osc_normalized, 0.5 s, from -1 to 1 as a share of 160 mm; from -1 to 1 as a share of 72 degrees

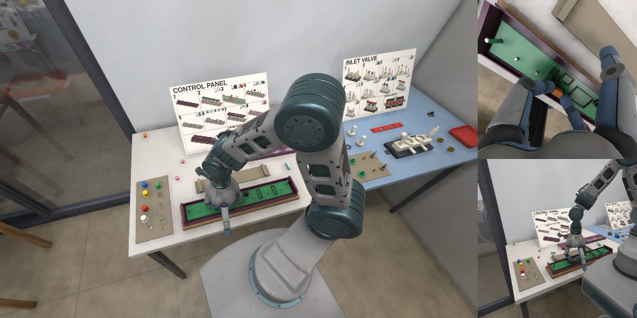R 336 55 54, 0 0 -100, -23 -97 0, 21, tips 0 -20 158, 103 0 153, 0 20 158, -103 0 153. Base. Head -23 52. Camera 9 134 759, 56 -24 -79, -39 -92 0

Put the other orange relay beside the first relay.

[0.001, 0.001, 0.092, 0.000, 0.000, 0.000, -0.05, 0.000, -0.190, 0.007, 0.117, 0.000, -0.079, 0.000, 0.228, -0.004, -0.117, 0.000, -0.079, 0.000, 0.000, 0.000, 0.000, 0.000]
